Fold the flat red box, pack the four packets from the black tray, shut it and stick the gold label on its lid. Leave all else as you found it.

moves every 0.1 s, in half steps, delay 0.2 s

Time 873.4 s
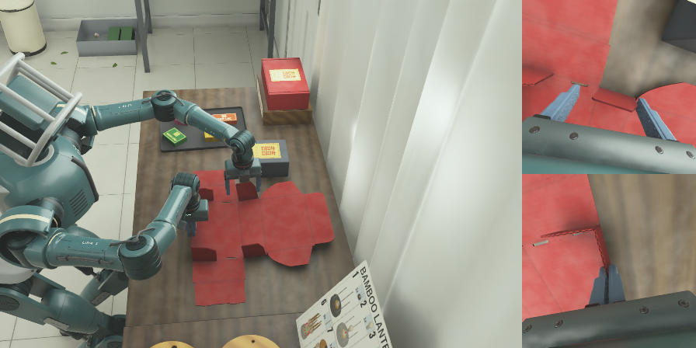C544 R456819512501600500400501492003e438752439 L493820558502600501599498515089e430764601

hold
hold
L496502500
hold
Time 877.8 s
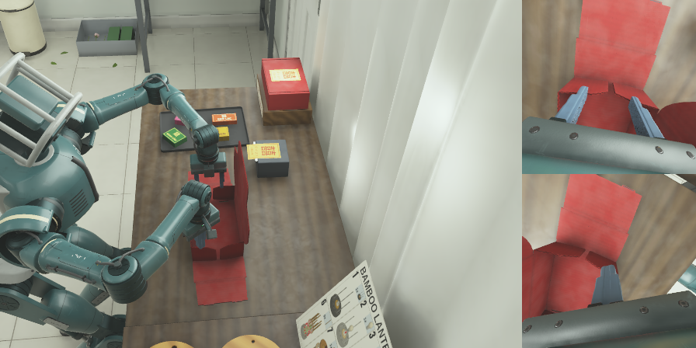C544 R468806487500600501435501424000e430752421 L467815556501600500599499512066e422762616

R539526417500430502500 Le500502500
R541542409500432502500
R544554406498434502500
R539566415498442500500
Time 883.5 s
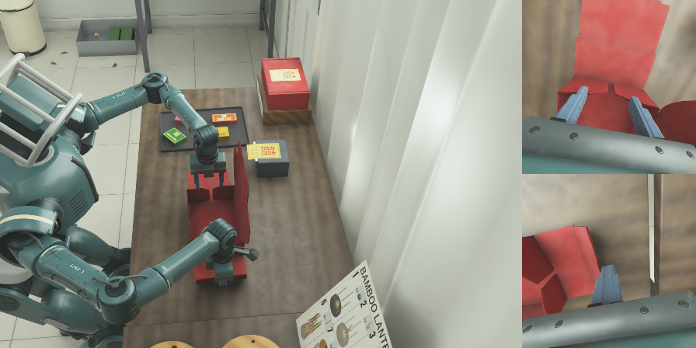C544 R482818471499600504515504401000e429761416 L467815556501600500599499512066e422761616

R497546518530500503500e485528477
R497520518514502493500e489506484
R497488526499504482500
R498448540493504472500
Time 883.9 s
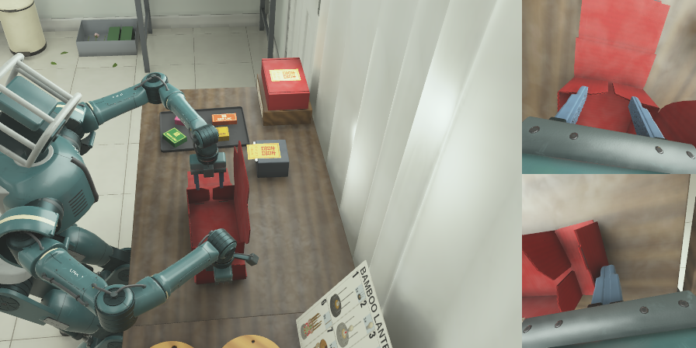C544 R481824476499598522514522403000e427766413 L467815556501600500599499512065e422761616

R496448548491504470500
R496456556489504470500
R496466558489504472515
R496478554491502474500
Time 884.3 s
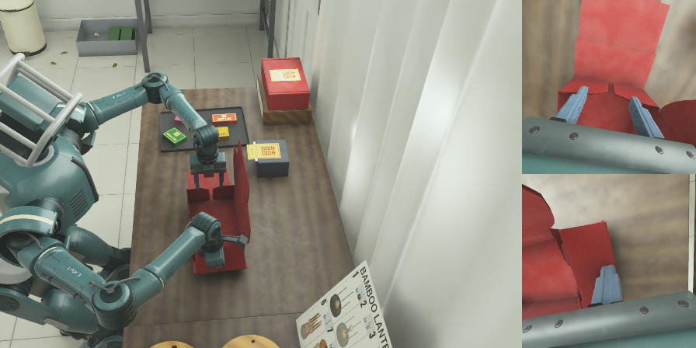C544 R480814485520597515515512402000e427760414 L467815556501600500599499512066e422761616

R496488546491502474530
R497498534493500476500
R497504528493500480500
R499506516496500490500
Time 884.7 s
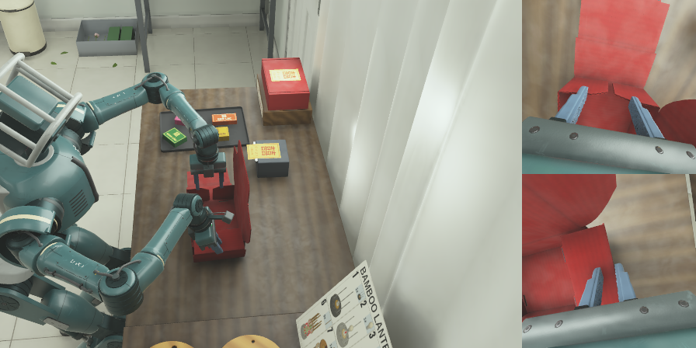C544 R479811495539592508515503401030e430756420 L467815556501600500599499512066e422761616

hold
hold
R505514516500498498500
R511524530500498494500
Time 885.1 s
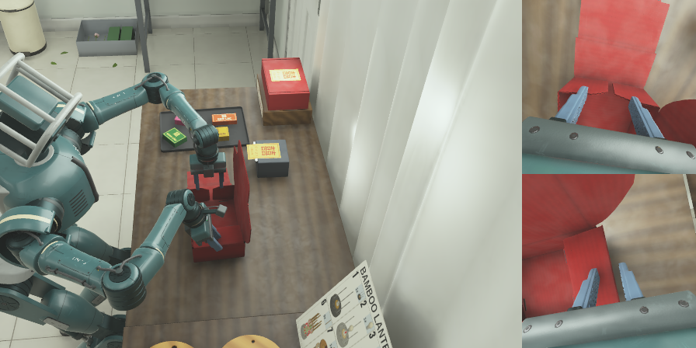C544 R478811497544590507515501401033e431756421 L467815555501600500599499512066e422761616

R517534525500498492500
R522540509500500490495
R522542499500500490500
R522544497498500492492
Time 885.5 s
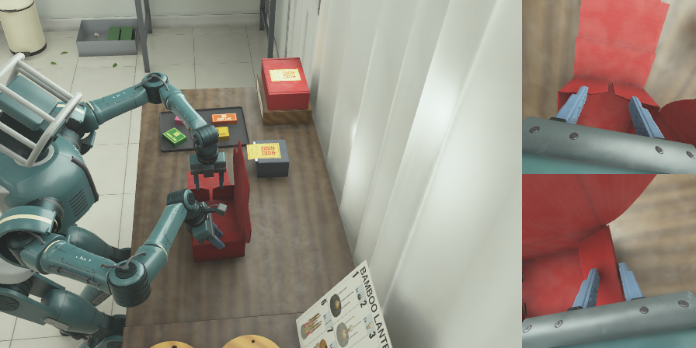C544 R481816501549587508516500401029e433758425 L467815555501600500599499512066e422761616

R523544487486500489500
R519544483478500489493
R515542481480502493500
R511534486490502498493
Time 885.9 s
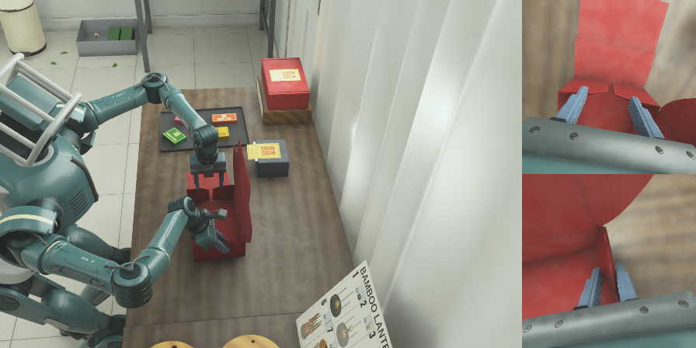C544 R484822500556583503517492402019e435761427 L467815555501600500599499512066e422761616

hold
R506520494496502502494
hold
R506516494496502500495
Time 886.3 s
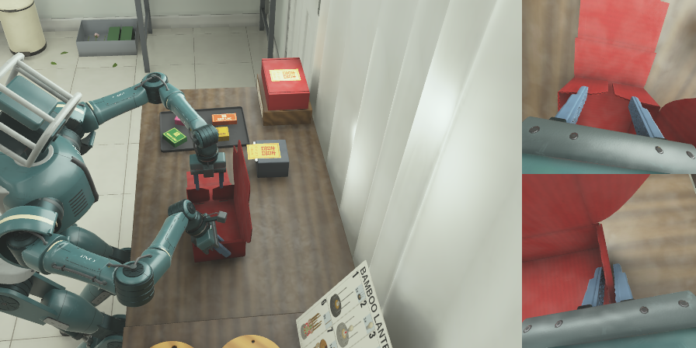C544 R485824499557582501517490402014e435762427 L467815555501600500599499512066e422761616

hold
R504516494494504502495
hold
hold
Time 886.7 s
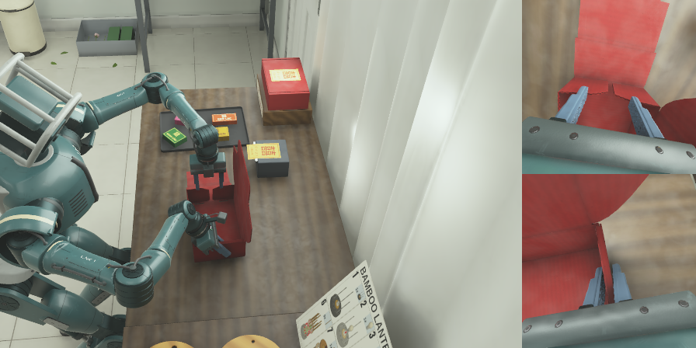C544 R485825499557582502517491402013e435762427 L467815555501600500599499512066e422761616

R504530494492502500507
R504542494
R504550494494502502507
R502550494494504504507e507516514
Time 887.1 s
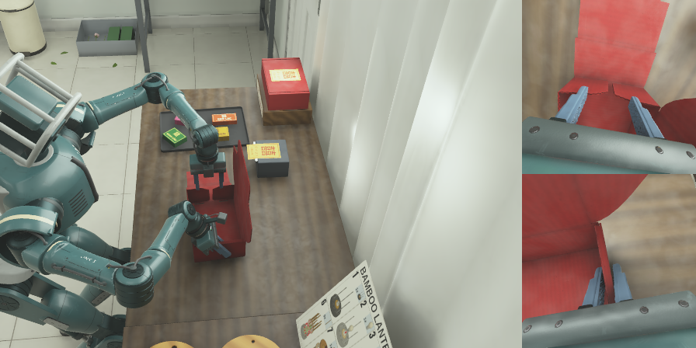C544 R485826499558582502517490402015e435763427 L467815555501600500599499512066e422761616

R504546494e507512516
R504542496496502498507
hold
hold
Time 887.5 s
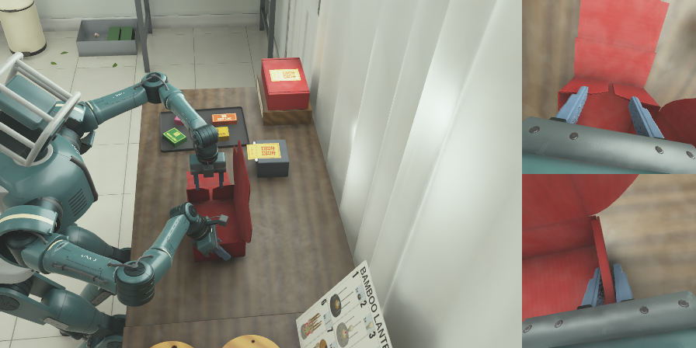C544 R485828499555583501517490402016e436763428 L467815555501600500599499512066e422761616

hold
hold
hold
hold
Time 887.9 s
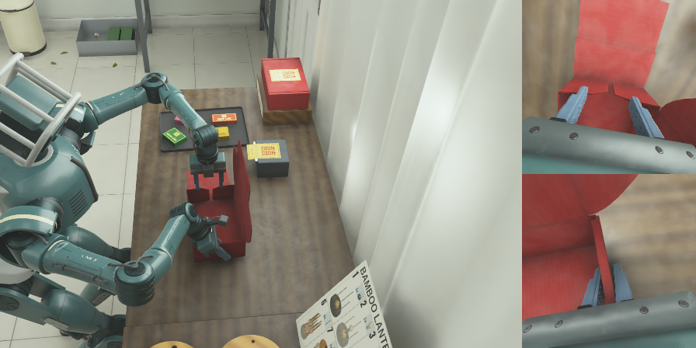C544 R485828499555583501517490402016e436763428 L467815555501600500599499512066e422761616

R506542496 L494492504502506502500
R506548496 L492460510502516502460
R506548496 L491450522500538500460
R506548496496502494510 L487468536500558500460
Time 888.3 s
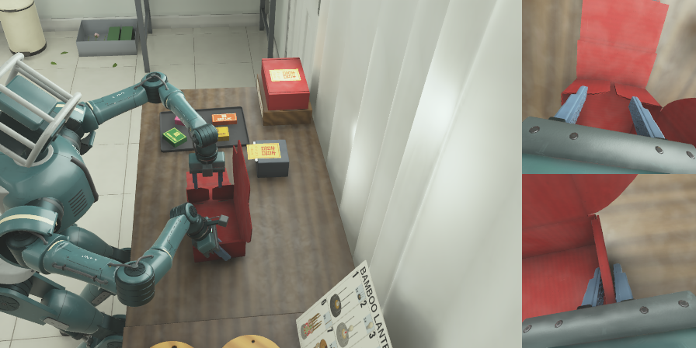C544 R485828499555584501517490402016e435763428 L465811556500600500600500507066e421760617

R506548496496502494506 L482490543500568500460
L482498543500570502460
L482504541500570502461
L484508545500570502500
